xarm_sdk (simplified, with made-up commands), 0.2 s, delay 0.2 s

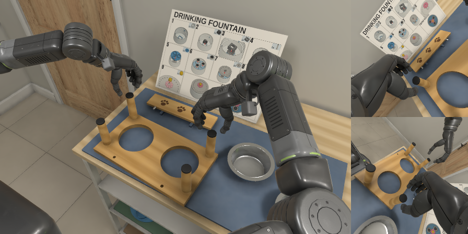R 519 -165 155, 0 -1 -100, -17 99 -1, 46, tips 15 16 124, 21 77 126, 4 77 125, -13 78 122, -27 80 109. L 539 133 156, -1 0 -100, -95 30 1, 46, tips 15 -16 125, 21 -77 125, 4 -78 125, -13 -78 121, -28 -80 109. Base. Camera 64 -334 681, 59 37 -71, 51 -86 -2
right.set_servo_cartesian([519.4, -165.2, 154.7, -179.7, -0.2, -170.4])
right.set_gripper_position(408)
right.move_thumb(15.4, 16.3, 124.0)
right.move_index(21.3, 77.4, 125.6)
right.move_middle(3.9, 77.3, 125.2)
right.move_ring(-12.7, 77.9, 122.0)
right.move_little(-27.2, 80.1, 108.8)
left.set_servo_cartesian([538.8, 132.9, 156.4, 179.7, -0.1, -107.6])
left.set_gripper_position(409)
left.move_thumb(14.5, -16.3, 124.7)
left.move_index(21.2, -77.2, 125.1)
left.move_middle(3.9, -77.7, 125.2)
left.move_ring(-12.8, -77.8, 121.2)
left.move_little(-27.6, -80.1, 109.5)
base.move(0.0, 0.0, 0.0)

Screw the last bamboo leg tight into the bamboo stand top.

right.set_servo_cartesian([518.6, -168.1, 105.4, -179.9, -0.1, -170.4])
right.set_gripper_position(295)
right.move_thumb(15.6, 23.5, 123.9)
right.move_index(20.8, 70.2, 125.1)
right.move_middle(3.9, 72.2, 124.7)
right.move_ring(-12.7, 71.7, 121.3)
right.move_little(-27.2, 73.9, 108.8)
left.set_servo_cartesian([538.2, 133.4, 105.6, 180.0, -0.3, -107.6])
left.set_gripper_position(306)
left.move_thumb(15.3, -22.7, 124.1)
left.move_index(21.2, -72.5, 125.0)
left.move_middle(3.9, -72.6, 124.7)
left.move_ring(-12.8, -72.3, 121.2)
left.move_little(-27.6, -74.5, 109.4)
